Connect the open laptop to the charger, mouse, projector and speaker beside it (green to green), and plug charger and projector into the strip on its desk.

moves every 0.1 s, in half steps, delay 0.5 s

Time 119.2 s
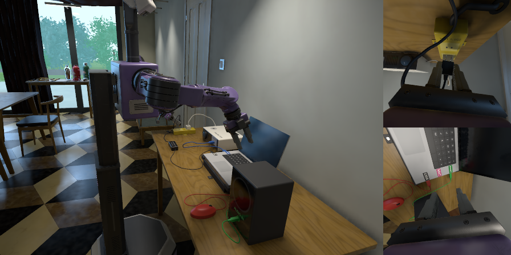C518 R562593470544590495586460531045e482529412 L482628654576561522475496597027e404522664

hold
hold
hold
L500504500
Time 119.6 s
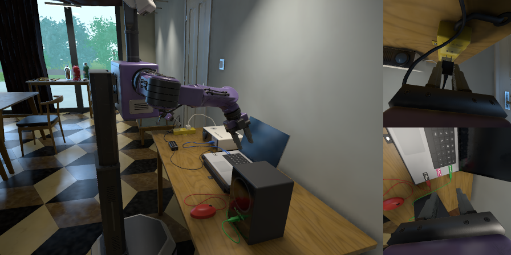C518 R562593470544590495586460531045e482529412 L482630654575561523471500596027e403525665

L500506500
L500508500
L500510498498498500500
L500510498
L500512498
L500512500500500500500
L500514500
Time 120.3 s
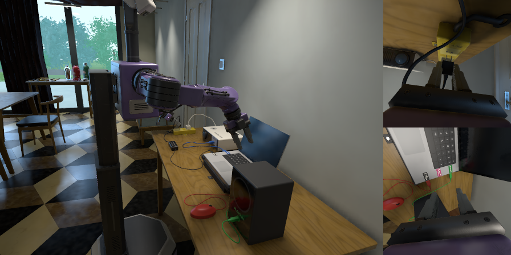C518 R562593470544590495586460531045e482529412 L482630655575561523471500596027e403525665

L500514500
hold
L500500500
hold
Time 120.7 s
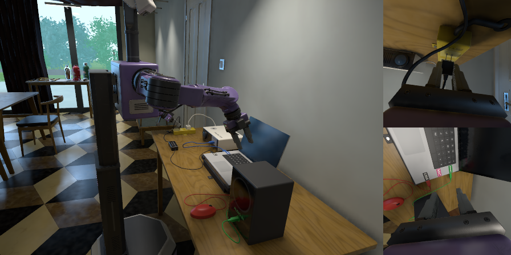C518 R562593470544590495586460531045e482529412 L482632654575562523470500595027e403527665

hold
hold
hold
hold
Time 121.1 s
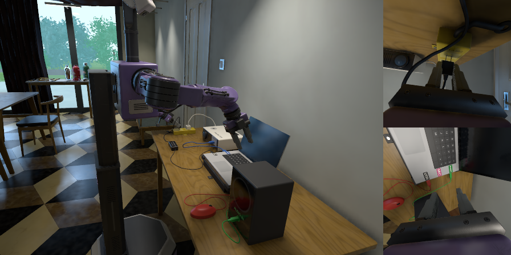C518 R561593470544590495586459531045e482529412 L482633654576560524470500595027e403528665

L500500502
L500498502
hold
L503498504
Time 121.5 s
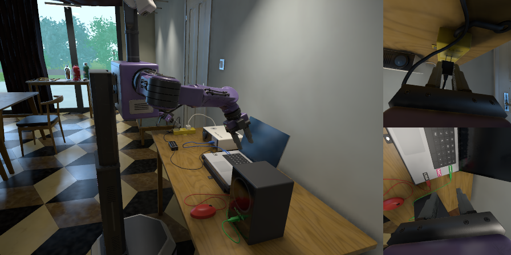C518 R562593470544590495586460531045e482529412 L482633654575561523470500595027e403528665

hold
L502504502
L502508500
L500512500
L500512500
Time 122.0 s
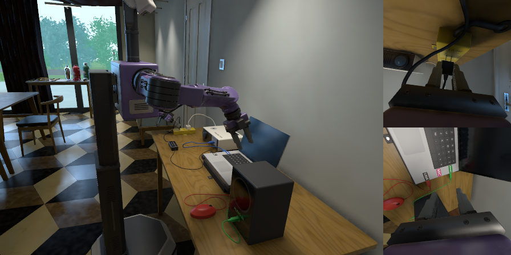C518 R562593470544590495586460531045e482529412 L482633654575562523470500595027e403527665

L500510500
hold
hold
hold
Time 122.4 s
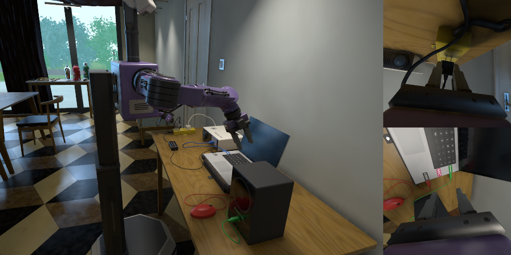C518 R562593470544590495586460531045e482529412 L483633655575562523470500595027e404528665

hold
L500508502
L500512502
L500518502
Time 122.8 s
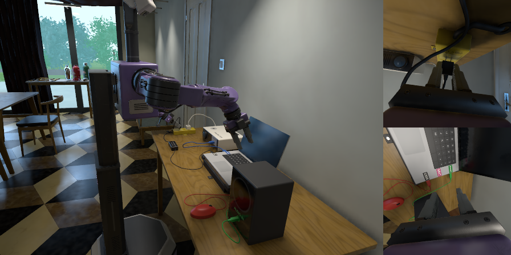C518 R562593470544590495586460531045e482529412 L483634655576561524470500595027e404529665

L500520500
L500524502
L500522500
L500524500
L500528502
L500532502
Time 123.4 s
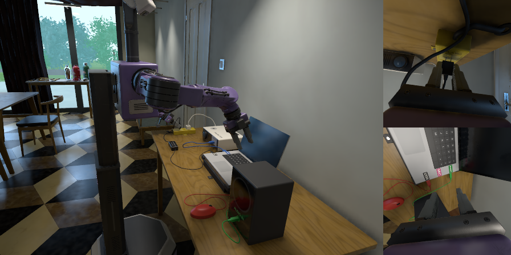C518 R561593470544590495586460531045e482529412 L483635655576561524470500595027e405530665

L500536502
L500538502
L500538502
L500540502
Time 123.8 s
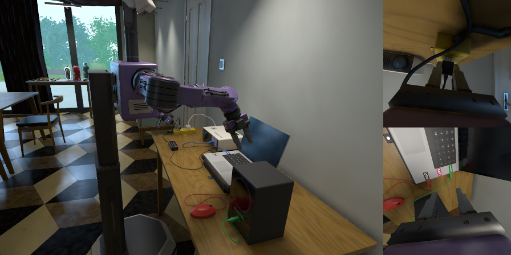C518 R561593470544590496586459531045e482529412 L483635655576560525470499595027e406531665

L500546500
L500548500
L500550500
L505504505500500500500
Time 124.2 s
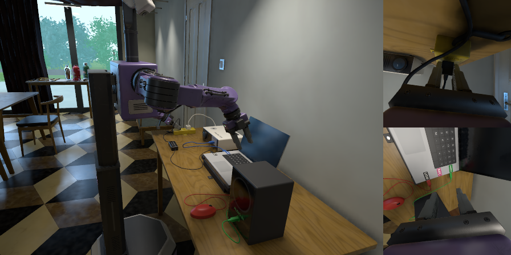C518 R561593470544590496586459531045e482529412 L483637655577559525470499595027e407532665

L505504505500500500500
R505502505
R503500504
hold
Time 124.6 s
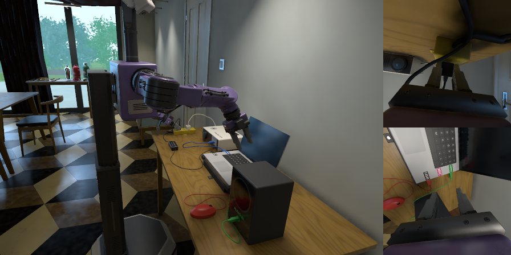C518 R561593470544590496586459531045e482529412 L483637655578558525469500595027e407533665

L505504503
L503502504
L503498504
hold
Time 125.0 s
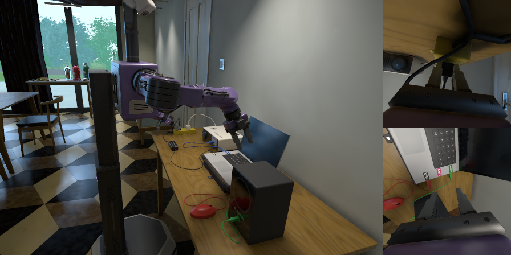C518 R562593470544590495586460531045e482530412 L483637655578558525469500595027e407533665

hold
hold
hold
L500500500500500500500
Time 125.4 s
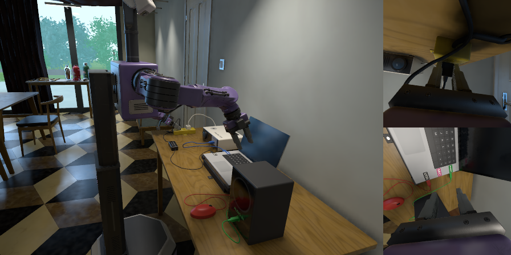C518 R561593470544590495586460531045e482529412 L483637655578558525469500595027e407533665

hold
hold
hold
L500500500500500500510
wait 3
L498498500
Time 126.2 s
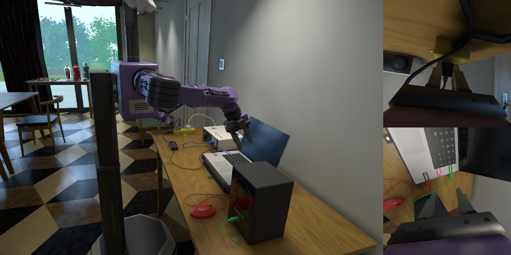C518 R562593470544590495586460531045e482529412 L483637655577558525470500595027e407532665

L494492501
L484484500
L471472496
L456462490
L444448488
L432438494
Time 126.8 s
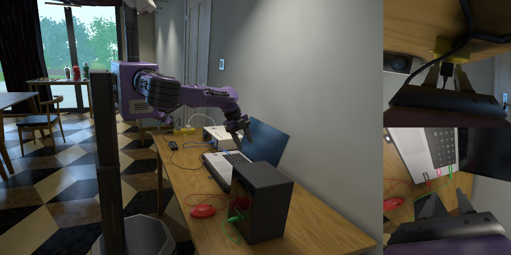C518 R562593470544590495586460531045e482529412 L483637655577558525470500595037e407532665

L424428505
L418424518
L417424526502498500500
L425430527
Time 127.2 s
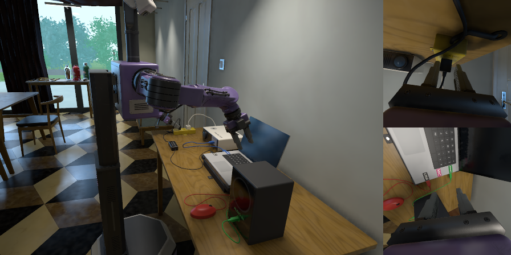C518 R562593470544590495586460531045e482529412 L478633654577558525470500595037e398528664

L440444521
L460460514
L477478509
hold
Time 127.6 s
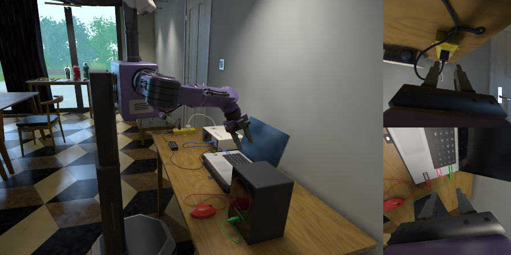C518 R562593470544590495586460531045e482529412 L467623654578559524470501595037e403510661

hold
hold
hold
hold
